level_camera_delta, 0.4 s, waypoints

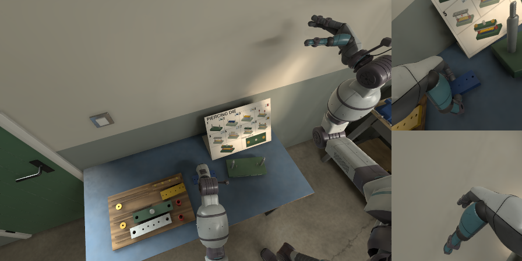R 414 415 701, -91 0 41, 41 -6 91, 119, tips 21 -14 152, 30 130 154, 6 130 155. L 17 1153 424, -1 100 3, 30 3 -95, 26, tips 23 -26 136, 24 -90 138, 9 -55 79. Base. Camera 1156, -2 83 55, 100 3 0

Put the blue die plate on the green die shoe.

R501500500t500500500i500500500m500500500 L514394504500501500485t502480494i503520493m500501501 B500500500
